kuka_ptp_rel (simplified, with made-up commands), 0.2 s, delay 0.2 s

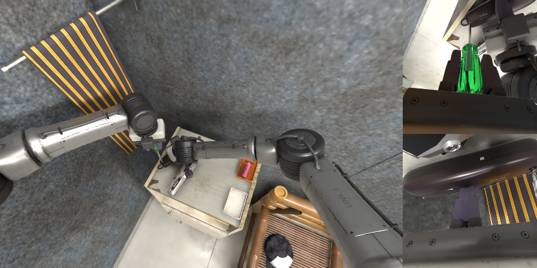R joints 65 12 -103 77 34 -48 67, 588 31 53, 53 24 -82, -41 91 0, 0. L joints 82 26 -98 91 83 -79 -117, 541 91 196, 0 0 -100, -6 -100 0, 28. Torso joints 533. Base. Head -10 60. Camera 226 -12 766, 49 -9 -87, -17 -98 0

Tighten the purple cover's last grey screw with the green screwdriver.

L: PTP_REL {A1 -1.05, A2 0.02, A3 1.49, A4 -0.17, A5 -0.73, A6 -1.06, A7 25.06}
L: GRIP(0.0)
